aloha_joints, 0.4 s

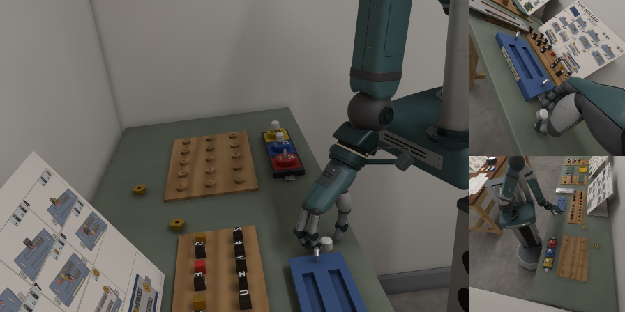R joints -97 27 144 -28 0, -5 392 20, 0 1 -100, -12 99 1, 33, tips 15 22 124, 21 70 125, 4 72 125. Torso joints 683. Base. Camera -568 743 508, 85 -30 -42, -38 -92 -11
[-1.697, 0.477, 2.506, -0.497, 0.005, 0.35, 0.015, 0.022, 0.124, 0.021, 0.070, 0.125, 0.004, 0.072, 0.125, 0.683, 0.000, 0.000, 0.000]

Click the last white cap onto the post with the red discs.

[-1.690, 0.495, 2.499, -0.492, -0.005, 0.22, 0.015, 0.028, 0.124, 0.021, 0.064, 0.125, 0.004, 0.063, 0.125, 0.682, 0.000, 0.000, 0.000]
